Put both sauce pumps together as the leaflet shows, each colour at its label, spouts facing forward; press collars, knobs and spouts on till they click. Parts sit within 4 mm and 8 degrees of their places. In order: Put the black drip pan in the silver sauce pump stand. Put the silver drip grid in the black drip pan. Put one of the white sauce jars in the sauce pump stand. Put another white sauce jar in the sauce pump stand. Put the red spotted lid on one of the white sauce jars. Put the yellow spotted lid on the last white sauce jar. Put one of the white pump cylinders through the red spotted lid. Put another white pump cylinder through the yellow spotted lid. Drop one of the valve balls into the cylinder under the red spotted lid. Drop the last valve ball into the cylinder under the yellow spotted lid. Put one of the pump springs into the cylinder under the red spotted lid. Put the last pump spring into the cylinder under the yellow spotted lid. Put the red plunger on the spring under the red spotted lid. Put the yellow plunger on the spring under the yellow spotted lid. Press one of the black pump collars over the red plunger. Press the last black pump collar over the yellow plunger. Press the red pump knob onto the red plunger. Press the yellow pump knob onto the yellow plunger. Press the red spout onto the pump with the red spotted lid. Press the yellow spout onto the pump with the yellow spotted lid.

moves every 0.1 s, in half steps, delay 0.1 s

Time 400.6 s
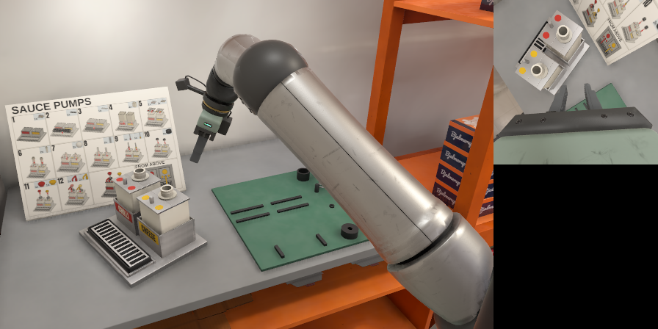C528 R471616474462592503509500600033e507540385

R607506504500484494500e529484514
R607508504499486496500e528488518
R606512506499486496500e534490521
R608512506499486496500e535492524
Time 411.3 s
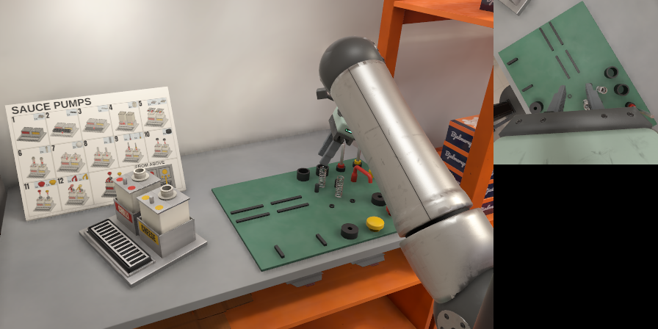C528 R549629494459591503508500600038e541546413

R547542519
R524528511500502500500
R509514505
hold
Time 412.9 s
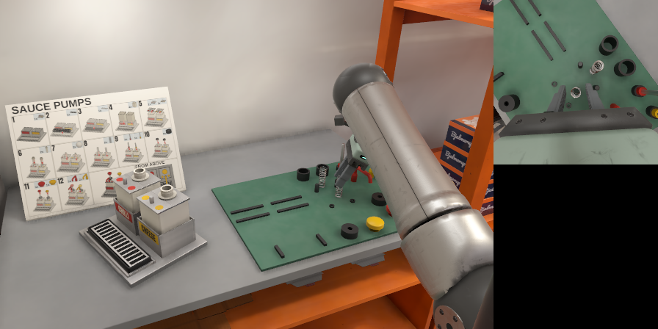C528 R560648498458591506514500599038e548558421

R500500500500500500476
hold
hold
hold
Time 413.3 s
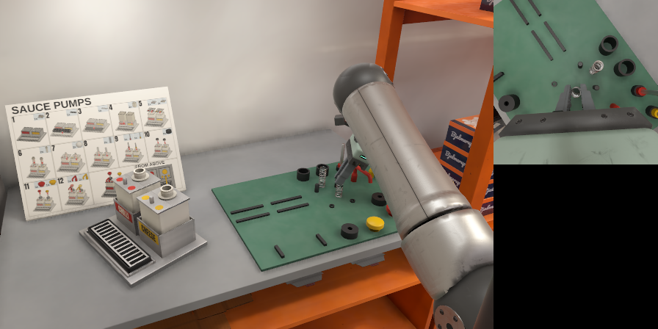C528 R560648498458591506514500599018e548558421

hold
R500500500500500500494
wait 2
R500484500
R498466499
R486442498
R470426494500502500500
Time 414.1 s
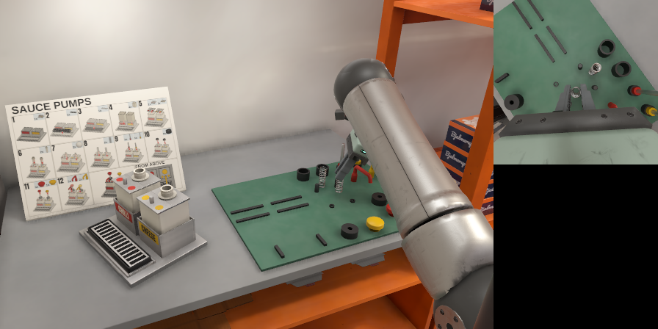C528 R560643498458591506514500599018e548556420

R449422489501502502500
R433426486501502504500e464456464
R420438483499502504500e458462462
R411448483501502504500e459464460
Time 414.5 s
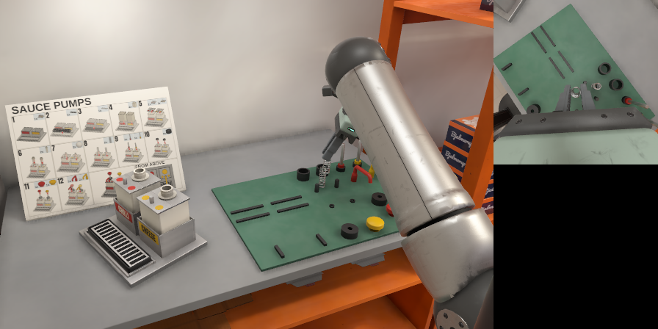C528 R547626496456590507516500599018e542545413

R410456482500504506500e461468461
R406460481500504506500
R402466480500502506500
R400470479500502506500
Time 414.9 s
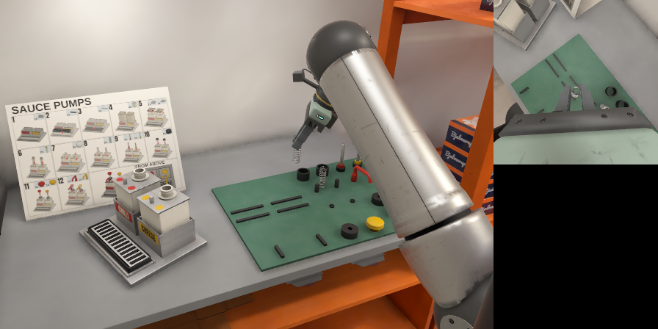C528 R526616491453588509518500598018e533538404

R402476480501504504500
R402478480501504504500e462488463
R398480479500502506500e462492465
R398482479502502507500e466494466
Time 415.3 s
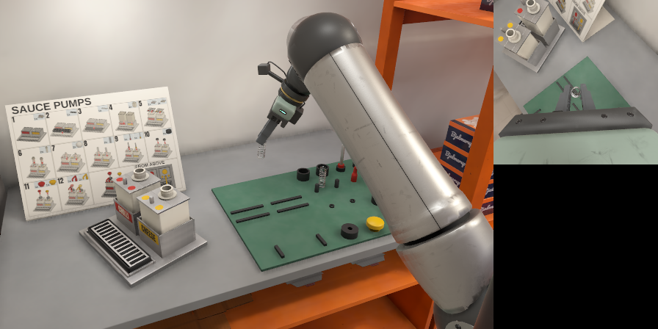C528 R504611487450586510521500598018e526534395

R400484479503504505500
R400488479501504504500
R397490481500504506500
R398492479502504507500
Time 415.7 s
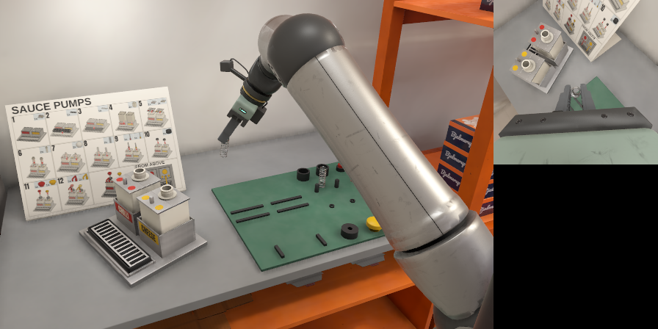C528 R481608482447584513523500597018e518533388

R398494479e463510476
R398496479501502504500e462518480
R398500479501502504500e465518482
R400502479503504505500e467520483
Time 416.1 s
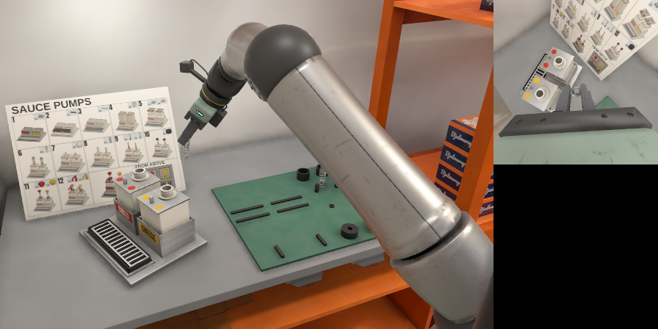C528 R458607477444582514525500597018e511535384

R402506480503504505500e467524485
R412510481501502504500e469528492
R437510487e478522496
R461510492e486516498
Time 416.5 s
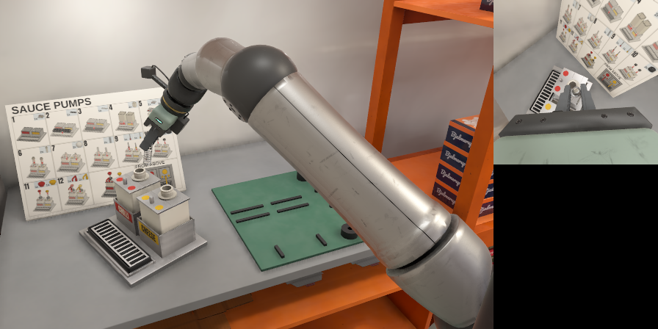C528 R438608473442580516527500596018e503541381

R482504497e494508498
hold
R502500501
hold
R500502500
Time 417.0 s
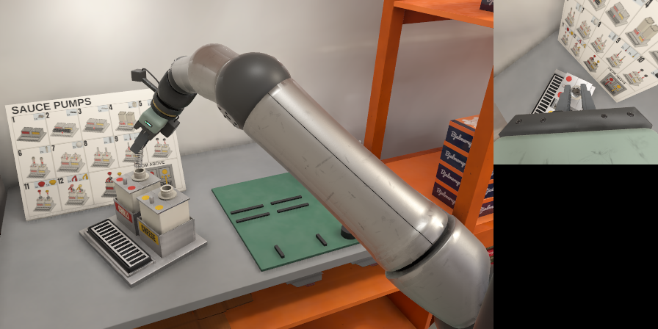C528 R434609472442580517527500596018e501543380

R502506499500502500500
R502512499
R500514500
R499514502499500498500
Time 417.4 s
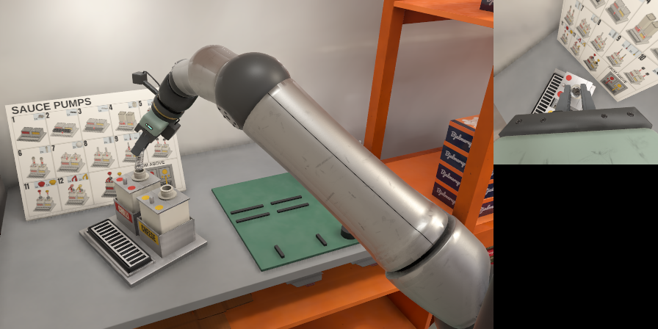C528 R434611472442580517528500596018e501543380

R498510501498500493500
R496506501497500487500
R494506500494500482500
R491508502493500480500
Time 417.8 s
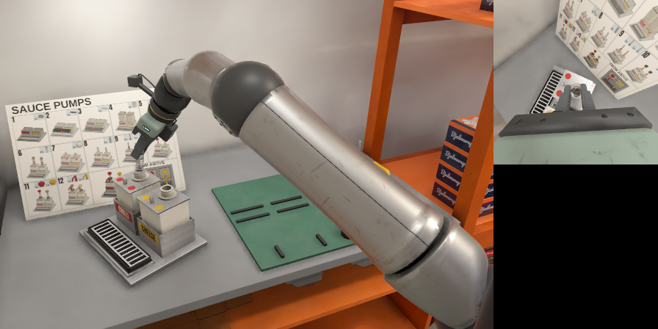C528 R434613472448584515528500596018e500546381

R493508502494500482500
R495512503497500487500
R498520501
R500530500
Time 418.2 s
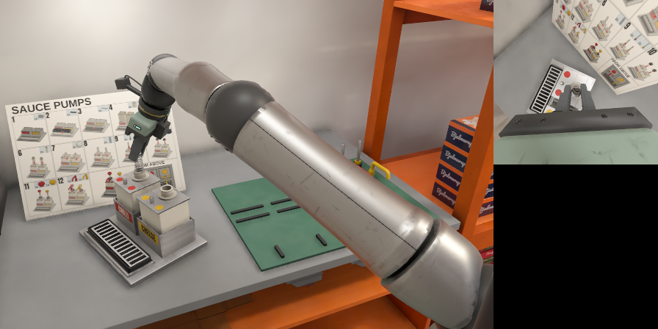C528 R433616473459590512528500596018e497554385

R501530498500500500500
R498526499
R500516500
hold
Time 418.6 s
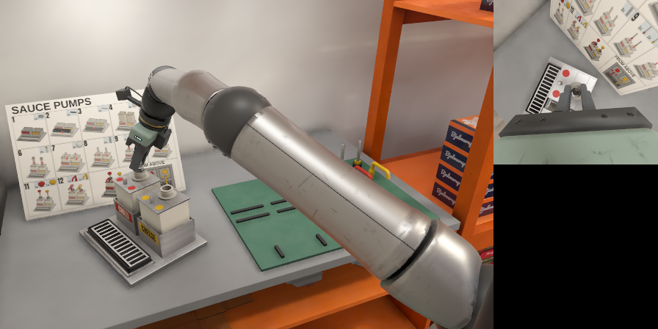C528 R432622473459590512528500596018e496556385

hold
hold
R500500500500500500510
hold
hold
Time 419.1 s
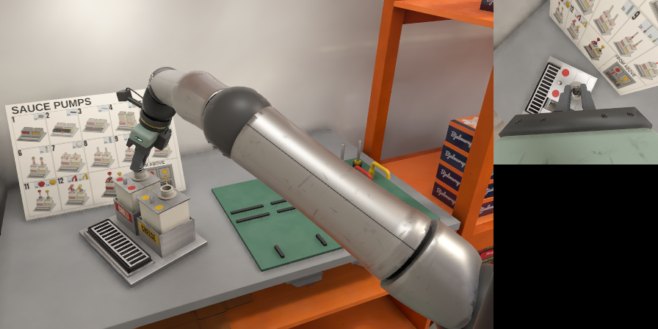C528 R433622473459590512528500596023e496556385

hold
R500498500
R500488500
R506478502
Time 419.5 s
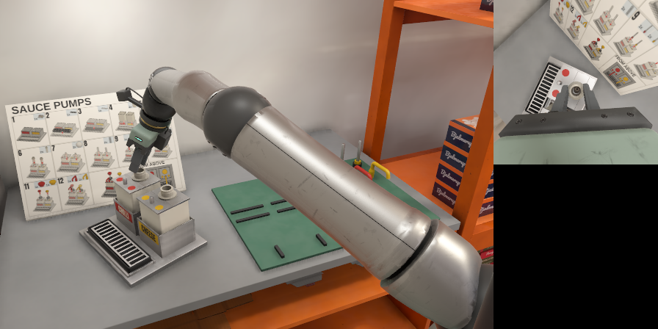C528 R433622473459590512528500596028e496556385

R527476509
R551480518499498498510
R576484525499496498500e520478510
R596490530499496498500
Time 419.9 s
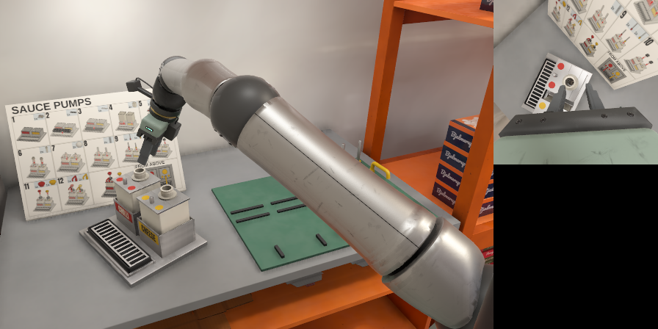C528 R441617475459591512527500596038e499552386

R601494533499496498500
R603500534499496498500
R601502531499496498500
R601502531499496496500e531490525
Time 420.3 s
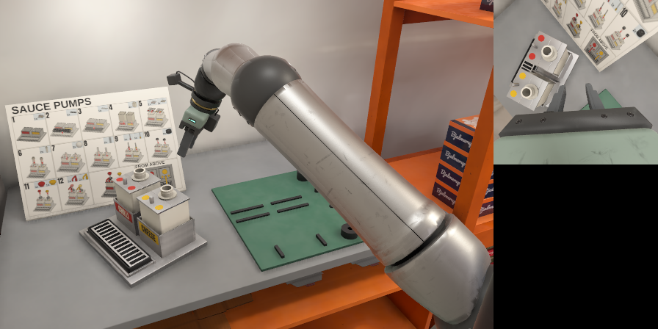C528 R463616483460591510524500597038e506547390

R601504533e530496527
R599510533499496498500e535498532
R601510533499496498500e538500535
R601512533499496498500e538506535
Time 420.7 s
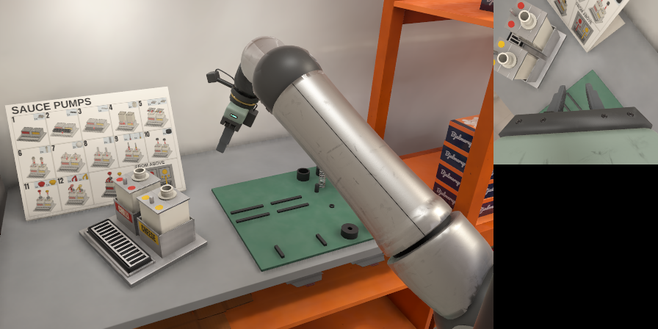C528 R486617490462592508521500598038e513545396

R601514533501496498500
R601516533501496496500
R599518531
R599520531499498498500
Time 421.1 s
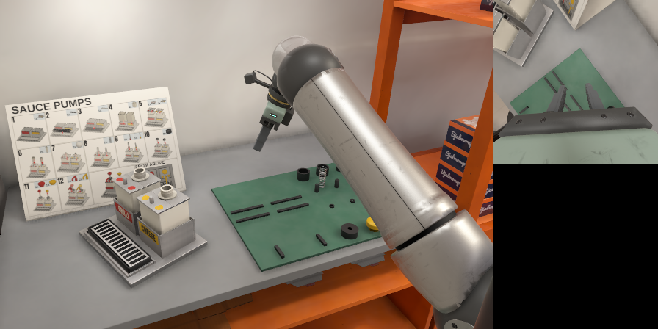C528 R509620497464593507518500598038e523546404

R599522533499496498500
R597528532499496498500e547534542
R595534532501498498500e545538541
R593540531501498498500
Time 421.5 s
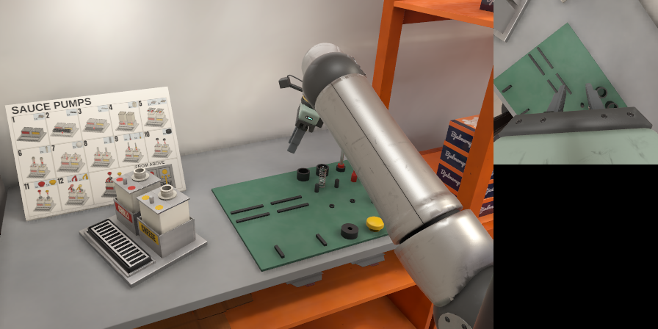C528 R531626504465594505516500599038e534552413

R586546527501498498500
R572550523501498498500
R549542517
R530530510
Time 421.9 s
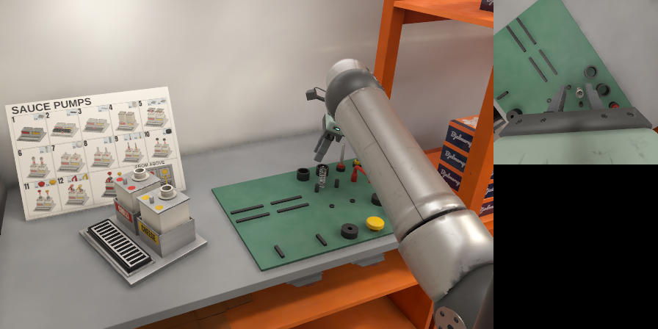C528 R548636510466594505514500599038e545561421

R512514503
R502504501
hold
R500500500
R500502500
R500508500
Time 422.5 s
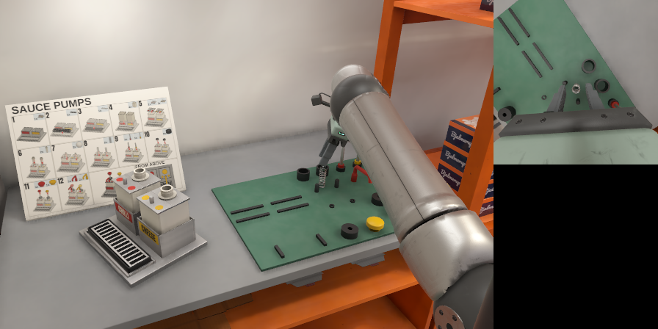C528 R551639511466594505514500599038e547563423

R500518500
R500530500
R500536500
R500532500
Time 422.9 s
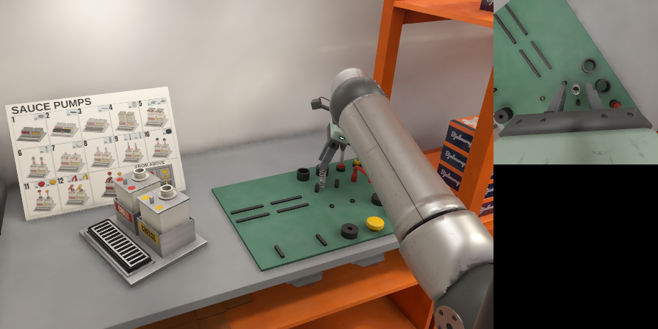C528 R551643511466594505514500599038e547565424

R502522501
R502512501
hold
hold
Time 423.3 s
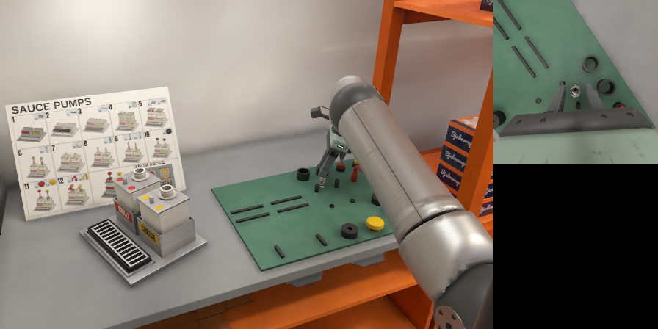C528 R551648511466594505514500599038e548568424

R500500500500500500476
hold
hold
hold
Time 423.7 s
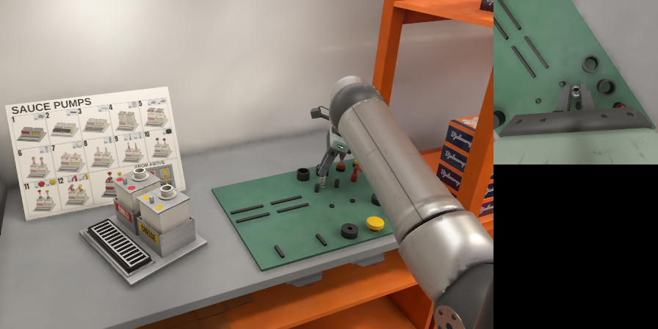C528 R551648511466594505514500599018e548568424

hold
R500500500500500500494
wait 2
R500486500
R499468498
R489444493e488472491
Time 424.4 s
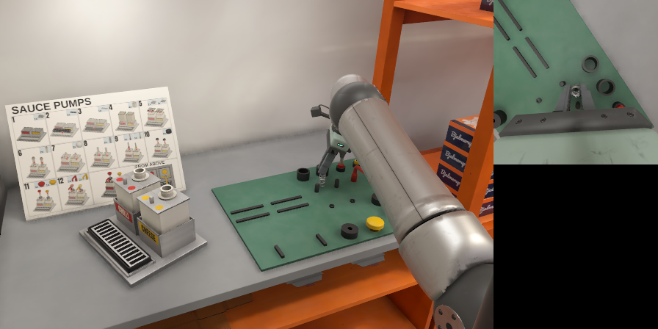C528 R551646511466594505514500599018e548567424

R478424488499498502500e480460480
R461418477
R447424467499498504500
R432434459500498506500
